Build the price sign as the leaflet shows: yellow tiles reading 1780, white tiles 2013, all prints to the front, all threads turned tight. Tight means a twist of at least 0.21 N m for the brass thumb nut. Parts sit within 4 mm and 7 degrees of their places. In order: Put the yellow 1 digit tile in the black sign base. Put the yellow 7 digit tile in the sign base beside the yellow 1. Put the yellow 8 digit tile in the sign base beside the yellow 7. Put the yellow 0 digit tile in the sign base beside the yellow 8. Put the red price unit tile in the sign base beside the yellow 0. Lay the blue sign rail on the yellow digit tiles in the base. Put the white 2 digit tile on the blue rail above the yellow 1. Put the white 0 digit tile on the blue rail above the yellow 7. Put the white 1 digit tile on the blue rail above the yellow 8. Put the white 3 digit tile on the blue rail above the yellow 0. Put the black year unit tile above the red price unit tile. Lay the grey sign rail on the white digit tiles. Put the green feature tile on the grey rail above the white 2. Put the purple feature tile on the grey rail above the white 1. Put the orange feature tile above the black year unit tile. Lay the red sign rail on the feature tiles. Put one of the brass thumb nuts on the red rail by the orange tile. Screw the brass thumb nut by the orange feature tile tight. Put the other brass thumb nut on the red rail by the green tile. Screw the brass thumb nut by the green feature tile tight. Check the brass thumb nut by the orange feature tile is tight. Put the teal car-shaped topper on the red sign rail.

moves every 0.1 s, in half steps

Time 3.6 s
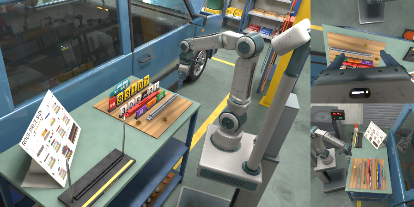C534 R558691587499600500472500404110e615603527

hold
hold
R500502500e497490502
Re494480506
Re491470508
Re489466509
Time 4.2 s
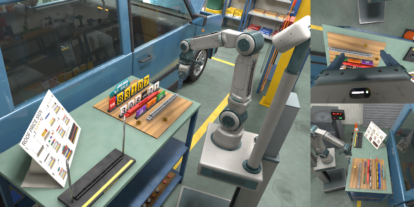C534 R558691587499600500472500404110e614599528

Re487464510
R500500500e487466510
Re489470509
Re491476508
R500498500
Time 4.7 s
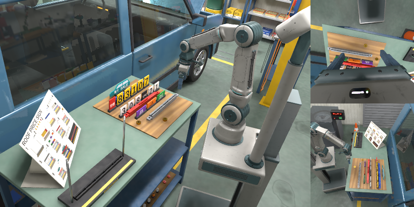C534 R558691587499600500472500404110e611591530

hold
hold
hold
hold
B500500499
B500500494
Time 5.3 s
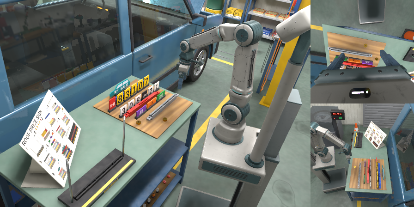C534 R558691587499600500472500404110e611591530

B500500486
B500500475
R501500502 B500500466
B500500457
B500500449
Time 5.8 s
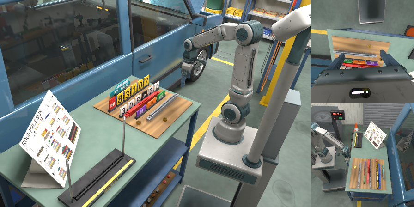C534 R565691594499600500463500407110e612591532

R501500502 B500500442
B500500436
B500500430
R502500499 B500500425
B500500420
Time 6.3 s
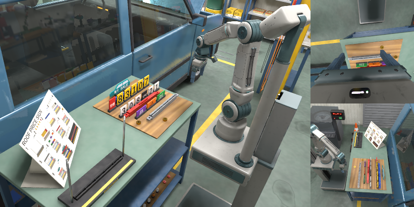C534 R585691608500600501442500418110e616591537

B500500417
B500500414
B500500413
B500500413
B500500414
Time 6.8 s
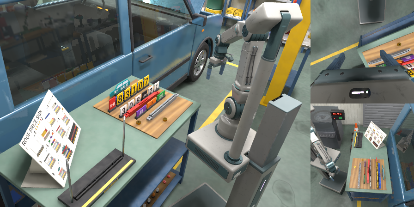C534 R614691618500600501421500439110e623591541

B500500415
B500500418
B500500422
B500500428
B500500433
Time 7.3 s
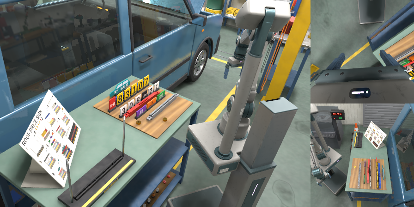C534 R644691620500600501407500464110e630591543

B500500440
B500500447
B500500456
R498500501 B500500464
B500500473
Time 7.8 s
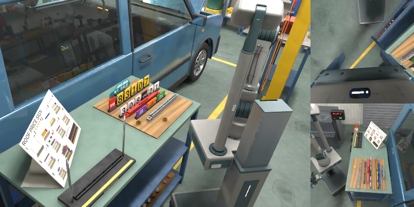C534 R662691616500600501402500482110e635591544

B500500482
B500500491
B495500498
B483500501
R499498498 B467500501
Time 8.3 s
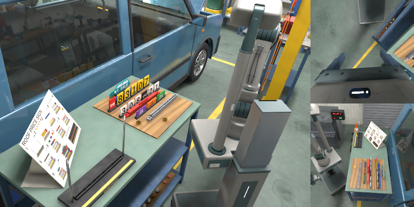C534 R666692613500600500401500485110e636591541

B453500501
B443500501
R501500497 B440500501
B441500501
B448500501
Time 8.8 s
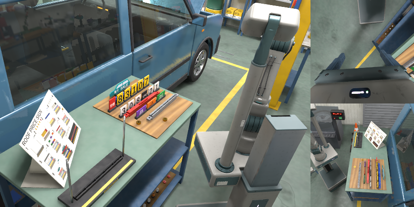C534 R669691585500600501401500485110e640591514

B459500501
B474500500
B490500501
B499500506
B502500516
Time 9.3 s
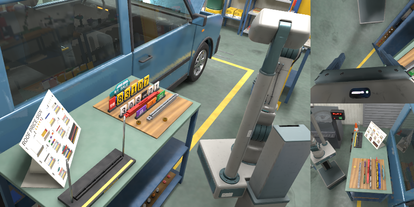C534 R671691573500600501401500485110e642591501

B501500528
R499498498 B500500540
R498500501 B499500550
B499500559
R499500498 B500500566
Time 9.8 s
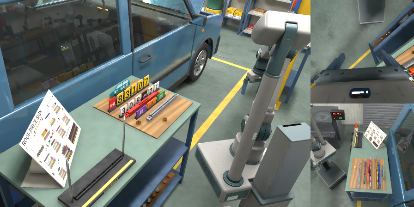C534 R656691577500600501405500470110e638591502

R497500499 B500500573
B500500578
B500500582
B500500584
B500500584
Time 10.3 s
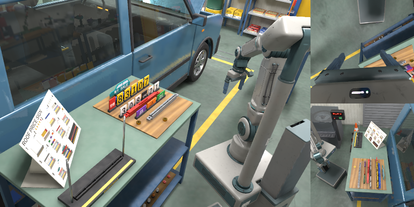C534 R627691577500600501416500445110e631591500

B500500583
B500500580
B500500576
B500500570
B500500562
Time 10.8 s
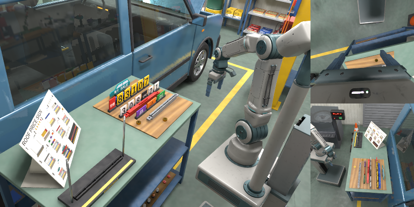C534 R599691570500600501435500424110e624591496

B500500553
B500500543
R501500502 B500500533
B500500522
R503500501 B500500511
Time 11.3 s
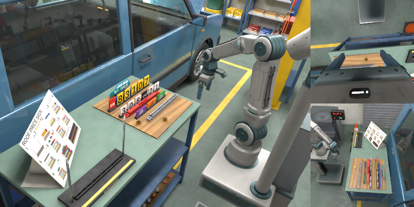C534 R585691563500600501447500415110e621591494

R503500501 B505500503
B515500499
B529500499
B542500499
B553500499
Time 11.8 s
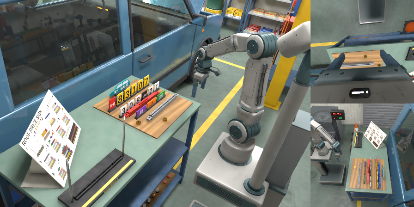C534 R577691568499600501447500415110e612591499

B560500500
B564500500
B565500500
B562500500
B555500500
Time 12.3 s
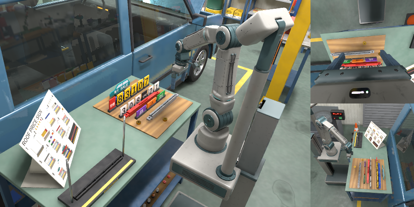C534 R549691585500600501447500415110e585591517

B545500500
B533500499
B520500500
hold
hold
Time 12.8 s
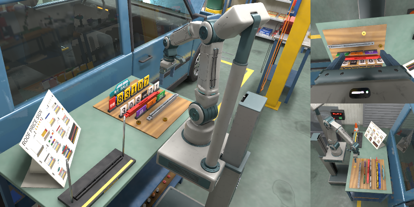C534 R536691594500600500447500415110e572591525

hold
hold
hold
hold
hold
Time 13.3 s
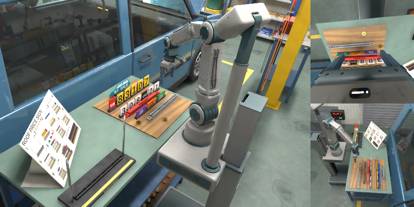C534 R537691593500600501447500415110e572591525

hold
R491488512500496500460
R482478524500490500460
R464490546501474502460
R450510565502458503460
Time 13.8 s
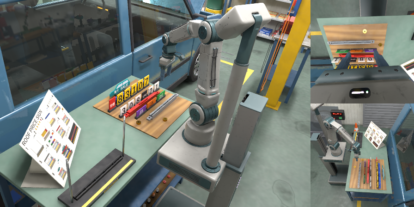C534 R533689598499600501455500411059e570592528

R440530577500446504469
R437540579501440506500
R438546577501438506500
R439546576501438506500
R439550576501436506500
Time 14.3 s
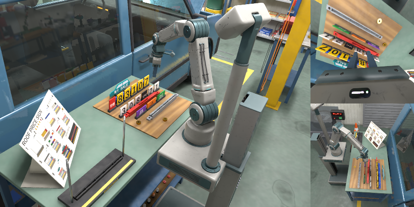C534 R517698618495600499506500400028e556600550

R441552575499436507500
R440552573499438507500
R440552573499438507500
R442556572498440505500
R445558570498444505500
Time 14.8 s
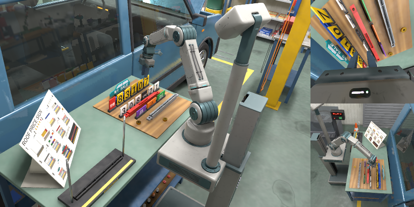C534 R502712637491599494558500419028e548617573

R447560569497448504500
R448564566497454504500
R455568558499464503500
R462570547499476503500
R476558530501488502500
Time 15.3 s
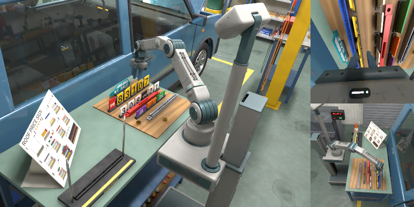C534 R490729653492599489584500445028e540643590

R488544516
R497522506
hold
hold
hold
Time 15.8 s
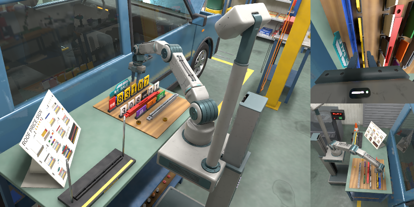C534 R488735655492599489585501447028e538649592

R503522501
R504542503
R504544503
R501526502
R499510498
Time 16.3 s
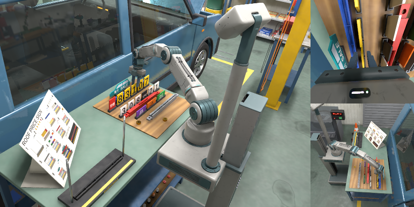C534 R489742656492599489584501446028e538652594

R499504498
R500502500
hold
R500500500500500500472
hold
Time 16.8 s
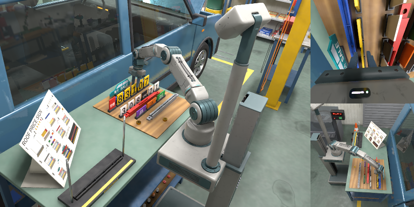C534 R489743656492599489584501446010e538652594

hold
hold
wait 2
R500474500
R504448495
R525430475
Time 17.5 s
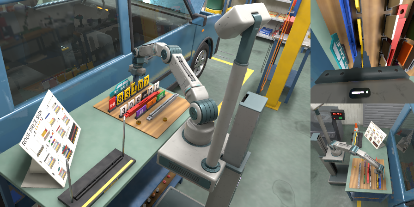C534 R489738656492599489584501447005e538649593

R539430448
R529436422
R503446404
R482458395
R474466393
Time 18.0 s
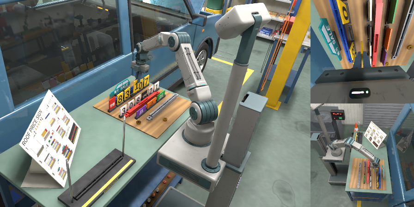C534 R492723636492599490584501446005e544625580

R471474392
R469482391
R469488391
R470492390
R470496390
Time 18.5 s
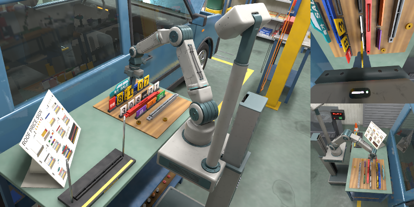C534 R484719607492599489584501446005e543612564

R472500389
R472502389e487476448
R472502389e487478448
R470502390e489482451
R472504389e488484454
